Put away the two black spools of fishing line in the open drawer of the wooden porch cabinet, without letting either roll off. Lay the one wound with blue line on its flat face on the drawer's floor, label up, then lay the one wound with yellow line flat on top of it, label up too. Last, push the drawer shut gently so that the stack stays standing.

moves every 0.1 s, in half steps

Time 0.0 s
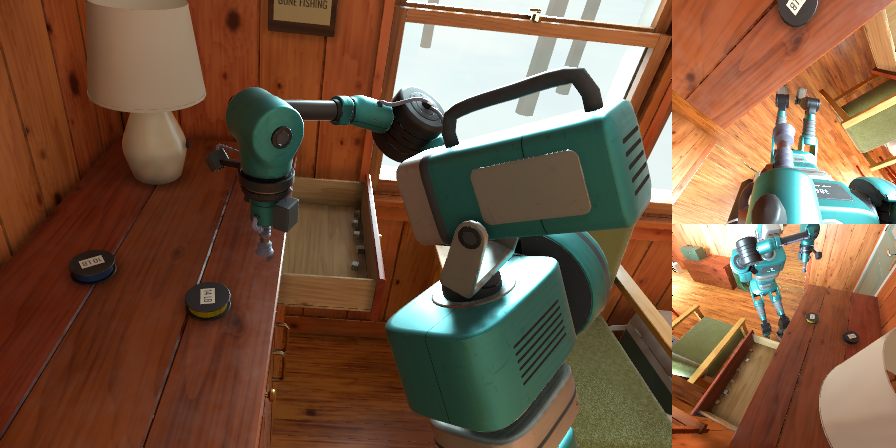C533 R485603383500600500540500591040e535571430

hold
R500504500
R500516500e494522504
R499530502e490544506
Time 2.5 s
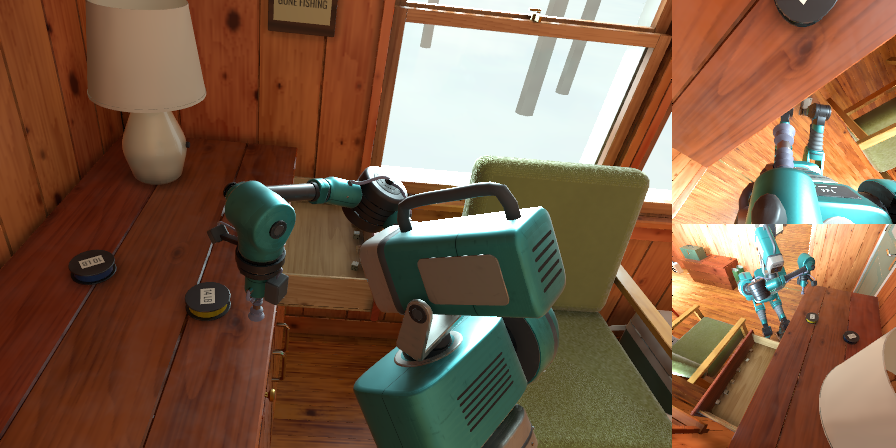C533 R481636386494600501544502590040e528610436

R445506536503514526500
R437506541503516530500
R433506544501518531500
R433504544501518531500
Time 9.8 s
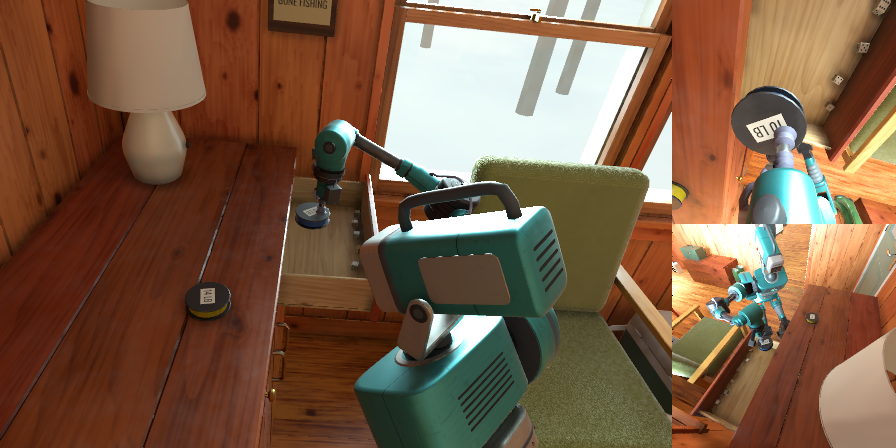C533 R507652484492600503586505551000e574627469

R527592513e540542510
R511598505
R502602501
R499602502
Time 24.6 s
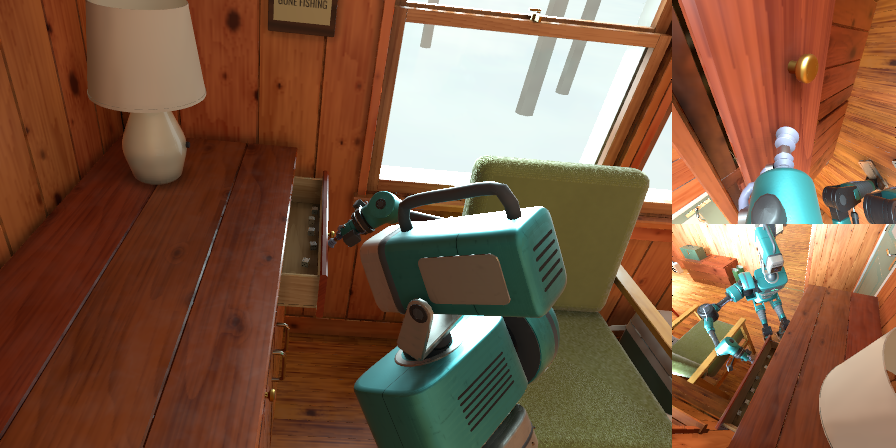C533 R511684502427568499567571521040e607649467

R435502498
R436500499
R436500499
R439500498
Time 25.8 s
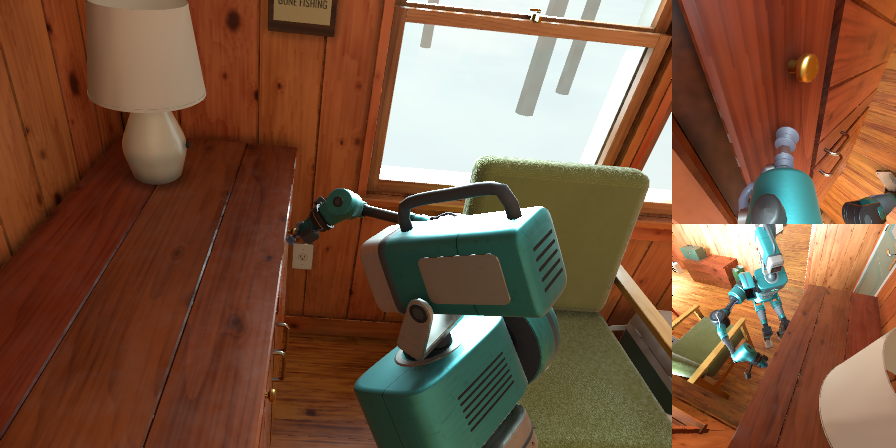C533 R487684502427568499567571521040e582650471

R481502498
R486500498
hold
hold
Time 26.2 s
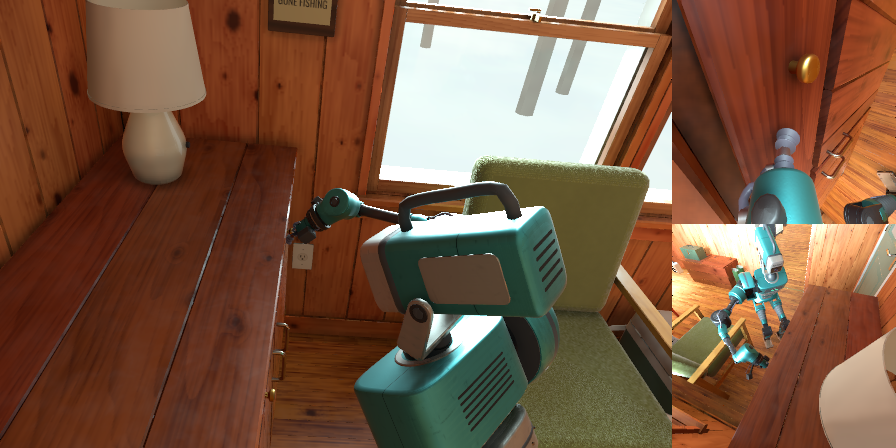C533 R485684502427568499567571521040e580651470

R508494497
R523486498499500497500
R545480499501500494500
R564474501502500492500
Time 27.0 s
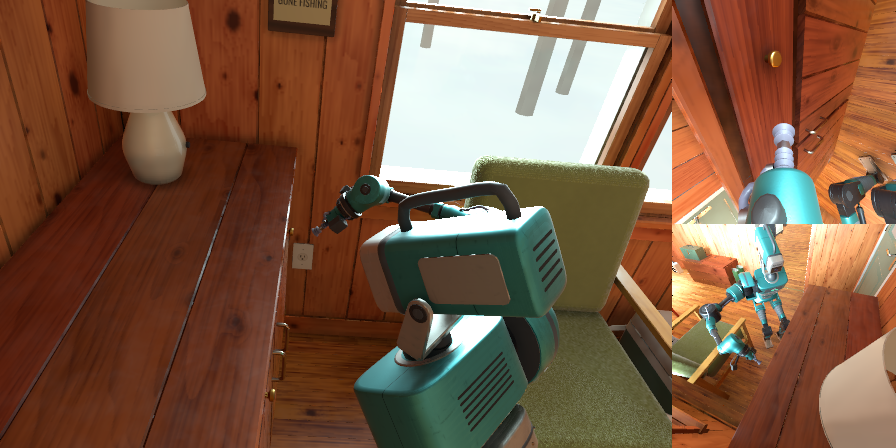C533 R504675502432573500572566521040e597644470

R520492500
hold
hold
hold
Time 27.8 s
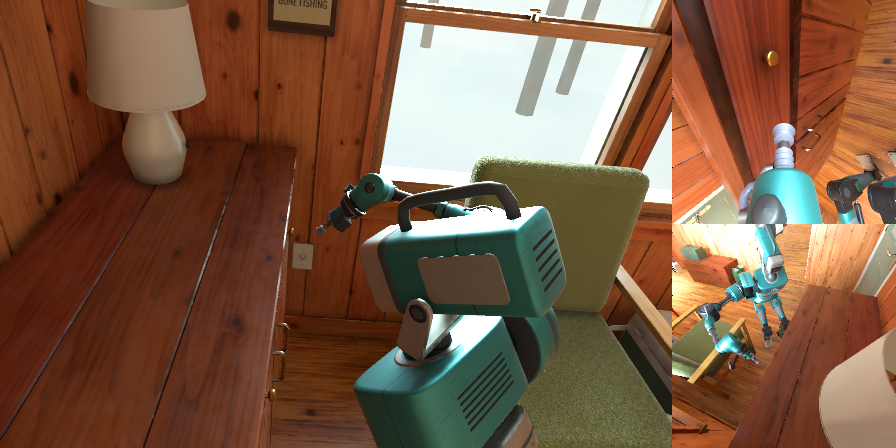C533 R507674502432574500572566521040e599644469

hold
hold
hold
hold
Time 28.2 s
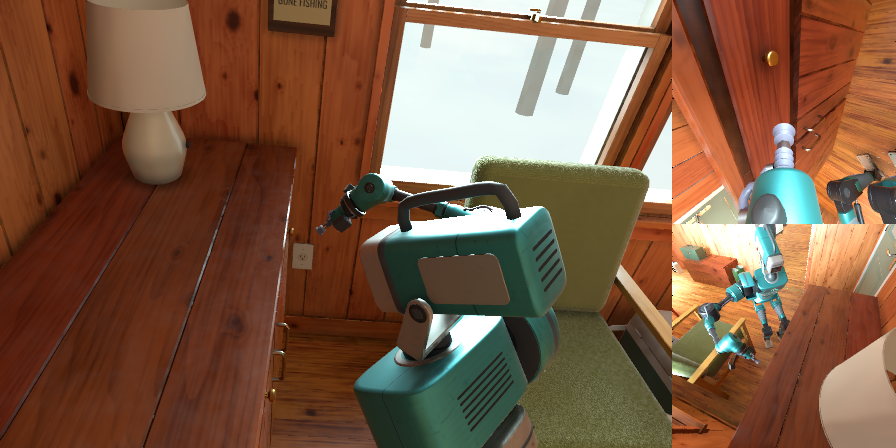C533 R507674502432574500572566521040e599644469

done
